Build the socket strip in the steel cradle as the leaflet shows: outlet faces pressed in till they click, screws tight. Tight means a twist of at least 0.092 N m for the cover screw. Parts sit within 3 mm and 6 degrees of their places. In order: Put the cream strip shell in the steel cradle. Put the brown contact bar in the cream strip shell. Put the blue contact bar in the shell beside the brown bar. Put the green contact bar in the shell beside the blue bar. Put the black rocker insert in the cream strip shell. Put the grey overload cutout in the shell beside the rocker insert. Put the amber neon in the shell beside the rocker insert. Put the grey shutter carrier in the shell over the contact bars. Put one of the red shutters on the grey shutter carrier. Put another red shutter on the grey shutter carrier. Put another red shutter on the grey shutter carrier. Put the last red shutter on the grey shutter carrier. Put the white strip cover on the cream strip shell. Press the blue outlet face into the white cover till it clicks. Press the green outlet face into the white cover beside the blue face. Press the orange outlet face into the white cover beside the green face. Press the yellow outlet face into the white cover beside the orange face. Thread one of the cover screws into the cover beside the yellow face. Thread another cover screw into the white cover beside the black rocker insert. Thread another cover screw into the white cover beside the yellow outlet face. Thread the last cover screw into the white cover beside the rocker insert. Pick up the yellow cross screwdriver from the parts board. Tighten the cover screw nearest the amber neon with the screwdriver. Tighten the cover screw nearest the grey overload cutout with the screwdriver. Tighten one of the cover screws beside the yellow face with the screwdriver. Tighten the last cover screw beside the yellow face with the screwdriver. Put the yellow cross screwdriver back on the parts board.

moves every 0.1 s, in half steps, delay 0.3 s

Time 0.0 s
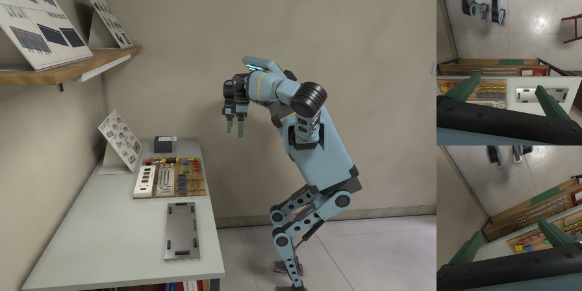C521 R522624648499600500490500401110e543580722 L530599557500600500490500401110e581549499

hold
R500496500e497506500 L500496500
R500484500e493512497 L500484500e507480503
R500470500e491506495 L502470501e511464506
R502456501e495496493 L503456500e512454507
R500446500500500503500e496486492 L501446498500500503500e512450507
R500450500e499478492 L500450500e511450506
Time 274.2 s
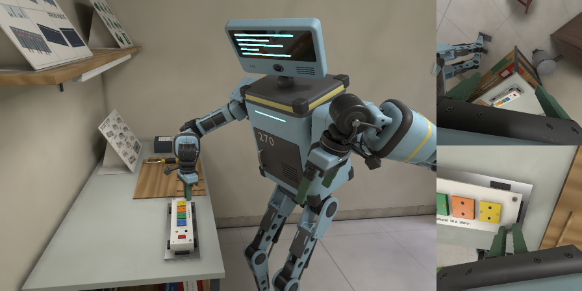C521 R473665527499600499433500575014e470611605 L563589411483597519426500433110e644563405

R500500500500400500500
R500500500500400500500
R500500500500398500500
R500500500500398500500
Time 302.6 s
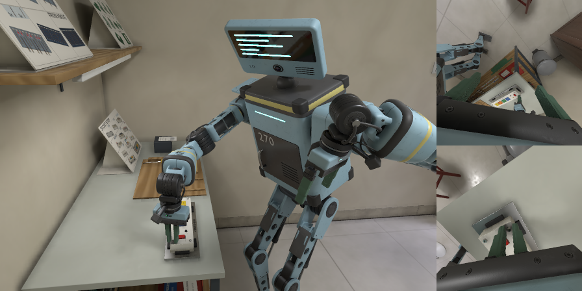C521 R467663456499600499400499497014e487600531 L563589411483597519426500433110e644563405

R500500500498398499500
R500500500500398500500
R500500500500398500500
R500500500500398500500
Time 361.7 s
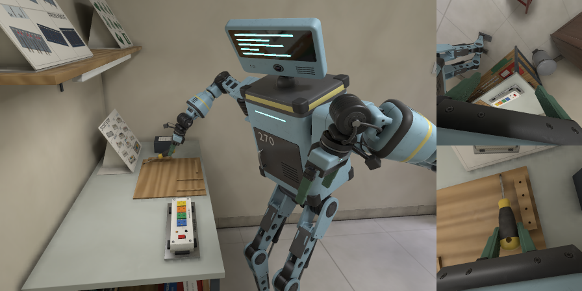C521 R436663641457590494487501599032e513562665 L563589411483597519426500433110e644563405

R510534500
R506522499
R503508500
hold
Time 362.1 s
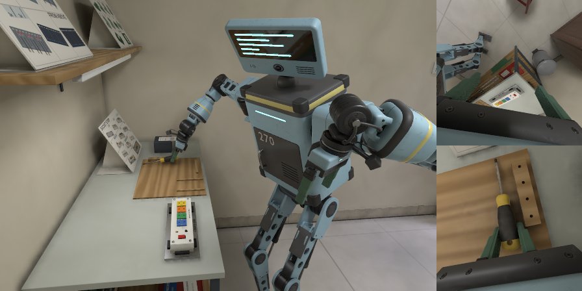C521 R439672641457590493487501599032e510565664 L563589411483597519426500433110e644563405

hold
R503504500501500496512
hold
hold
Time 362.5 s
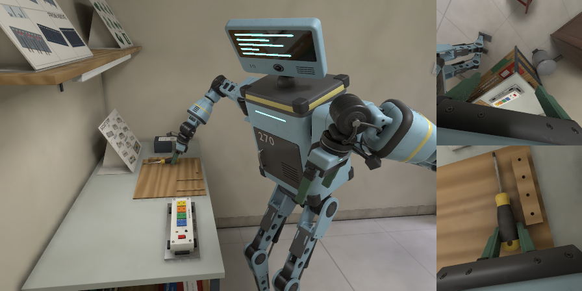C521 R439673641458590493487501599031e510565664 L563589411483597519426500433110e644563405

hold
R501496498
R503482500
R509468502
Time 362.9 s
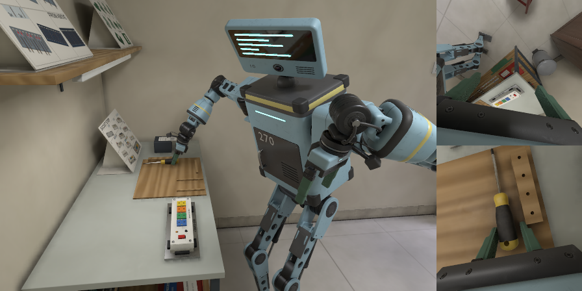C521 R439674641459591494487501599043e509565664 L563589411483597519426500433110e644563405

R513452503500500497500
R513440500501500493500
R513428500501500486500
R513418500502500478500e530472504
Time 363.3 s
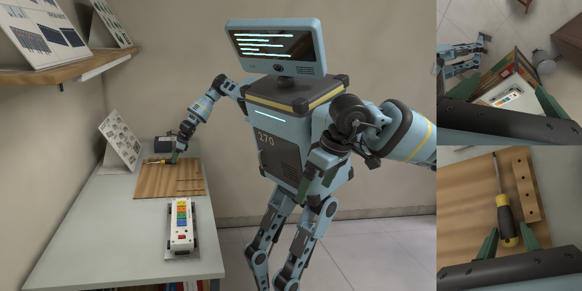C521 R441669641460591494487501599043e513561665 L563589411483597519426500433110e644563405

R511416499502500476500e527478504
R510422498503500477500e516486503
R507440501502500481500
R504462501500500487500
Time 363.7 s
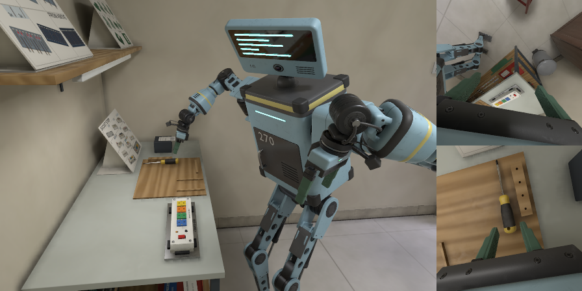C521 R443652642471596496488501599043e520554666 L563589411484597519426500433110e644563405

R502482501
R500494500501500498500
hold
R500500500
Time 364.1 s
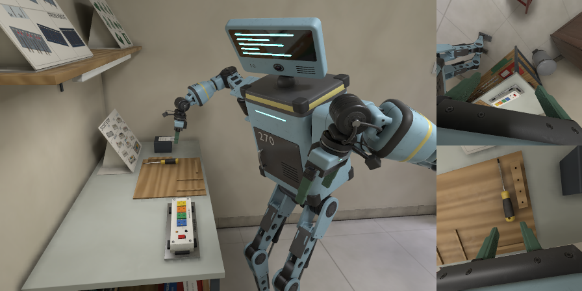C521 R445640642482598497488501599043e521553666 L563589411483597519426500433110e644563405

hold
hold
hold
hold
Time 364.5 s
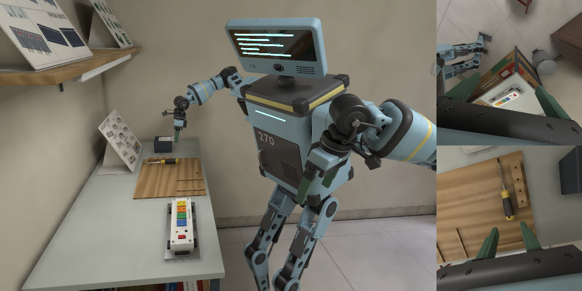C521 R445640642483598497488501599043e521553666 L563589411483597519426500433110e644563405

hold
hold
hold
hold
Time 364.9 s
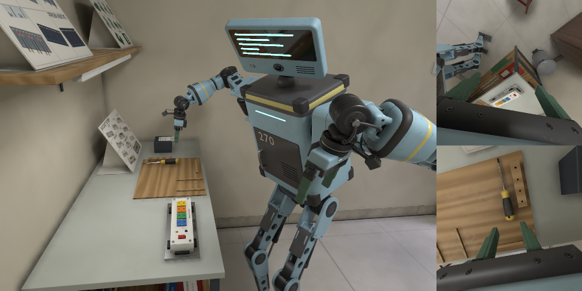C521 R445640642483598497488501599043e521553666 L563589411483597519426500433110e644563405

hold
hold
hold
hold
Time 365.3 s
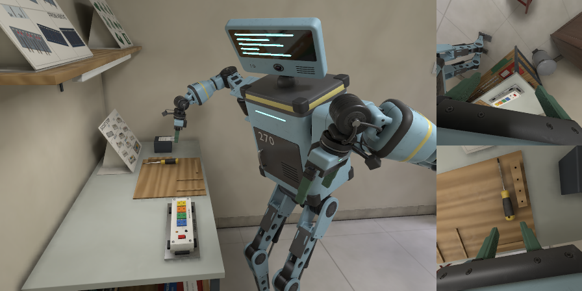C521 R445640642482598497488501599043e521553666 L563589411483597519426500433110e644563405

done
